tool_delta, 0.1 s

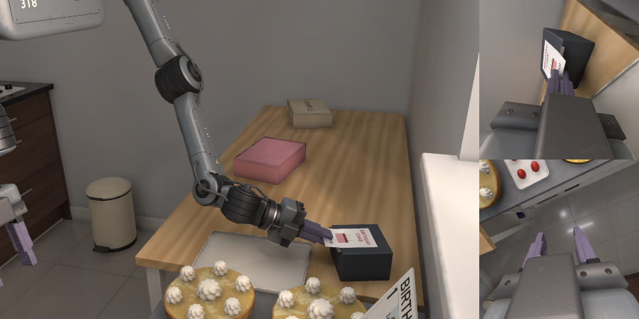R -362 425 580, 23 97 -12, -48 0 -88, 50. L 181 568 873, 91 42 1, -42 91 -1, 6. Base. Camera 648, -1 39 92, 100 2 0

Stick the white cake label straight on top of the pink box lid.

R500500500 L500501500500500500494 B500500500
